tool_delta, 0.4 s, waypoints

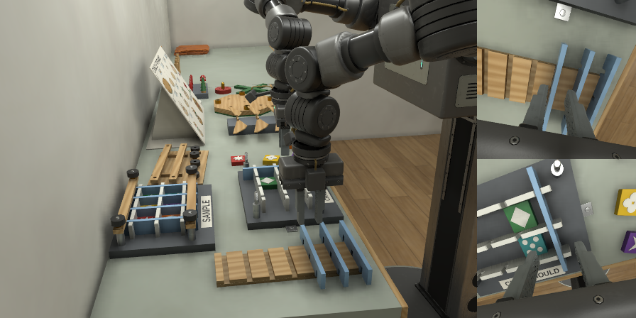R 101 440 1115, -1 100 0, 0 0 100, 48. L 120 453 778, 0 100 0, 100 0 10, 24. Base. Camera 1304, -1 39 92, 100 4 0

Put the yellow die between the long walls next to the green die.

R523631510500499525509 L500500500500500500500 B500500500
